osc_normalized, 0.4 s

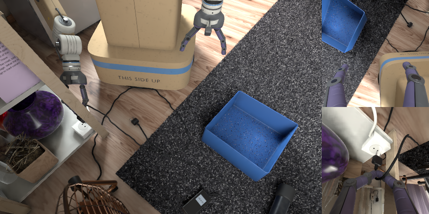R 536 -163 183, 67 11 -74, -16 99 0, 0, tips 0 -3 143, 0 6 146. L 304 274 325, 0 0 -100, 0 -100 0, 126, tips 0 75 146, 0 -74 147. Camera 902 217 792, -57 -10 -82, -15 99 -1

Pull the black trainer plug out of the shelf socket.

[-0.058, -0.006, 0.021, 0.006, -0.003, 0.014, 1.00, 0.000, 0.009, -0.009, 0.000, -0.009, -0.019, 0.048, -0.002, -0.023, -0.040, 0.029, 0.105, -0.70, 0.000, -0.081, 0.002, 0.000, 0.081, 0.002]
